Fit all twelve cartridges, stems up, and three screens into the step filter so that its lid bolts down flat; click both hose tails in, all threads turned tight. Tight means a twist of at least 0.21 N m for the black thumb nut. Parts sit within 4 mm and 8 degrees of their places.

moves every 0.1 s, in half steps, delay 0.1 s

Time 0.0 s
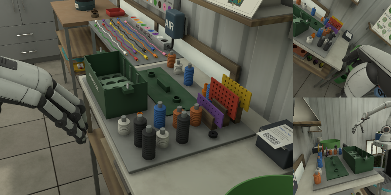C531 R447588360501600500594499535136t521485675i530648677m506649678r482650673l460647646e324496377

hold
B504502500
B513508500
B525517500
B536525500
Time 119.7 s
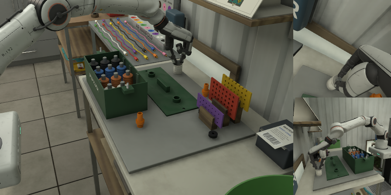C531 R537632550508600502597492522001t522547676i523578679m509561596r486558586l470557577e429557463

R499496496
Rm500501496r500501497l500501497
hold
Rm500501497r499502498l500501498
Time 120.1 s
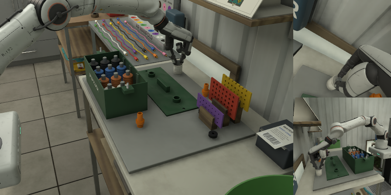C531 R537632550508600502597492522002t522547676i523578679m509562591r486559582l469558574e429556463

Rm500502498r499502498l500501499
R499492498
R497480497
R494464492
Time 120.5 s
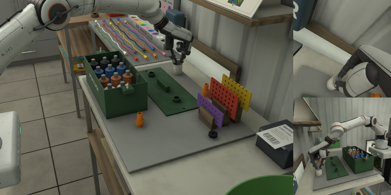C531 R537632550508600502597492522003t522547676i523578679m509564589r486560580l469559572e429556463

R483454475500506500500
R472450456500516500500
R458448436500524500500
R449448423500528502500
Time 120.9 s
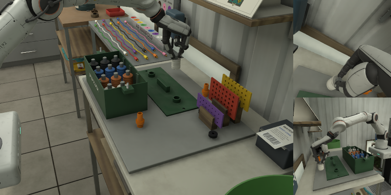C531 R533622544509600502599491514003t522547676i523578679m509564589r486560580l469559572e425548460

R447448415500530502500
R447450415498534501500
R445452416498536501500
R443452414496536501500
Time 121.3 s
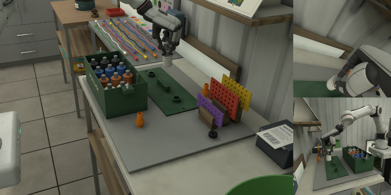C531 R522612526509600501599491490003t522547676i523578679m509564589r486560580l469559572e414531450

R444452412495536503500
R445454414497536503500
R446454412497536503500
R444456412495534503500
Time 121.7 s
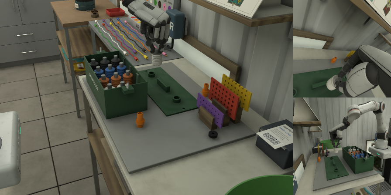C531 R509602508509600500593492465003t522547676i523578679m509564589r486560580l469559572e404521441

R444464412495532503500
R446474412498530501500
R448490413498524501500
R452504420497518503500
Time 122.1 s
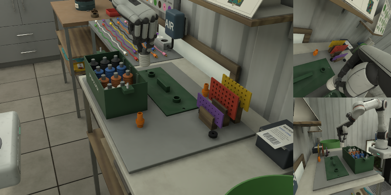C531 R498595490508600498583492445003t522547676i523578679m509564589r486560580l469559572e395515431

R464514439495510503500
R479514462
R488508481498502501500
R496502493
